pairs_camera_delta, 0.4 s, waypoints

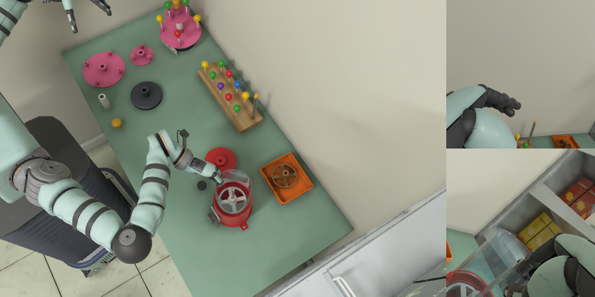R -18 95 1173, 38 53 75, 80 21 -56, 0, tips 13 32 104, 17 44 105, 3 45 105. L -342 -334 1024, 51 83 22, -81 55 -21, 81, tips 13 10 103, 18 -89 104, 3 -89 105. Camera 1335, 0 -39 -92

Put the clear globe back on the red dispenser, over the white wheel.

R: position x=-1 y=+7 z=+12 rotation rx=-1.4 ry=+2.7 rz=-1.1 thumb thumb_x=+2 thumb_y=+13 thumb_z=-5 index index_x=-1 index_y=-9 index_z=-4 middle middle_x=+0 middle_y=-4 middle_z=-2 | L: position x=+0 y=+0 z=+0 rotation rx=+0.0 ry=+0.1 rz=+0.0
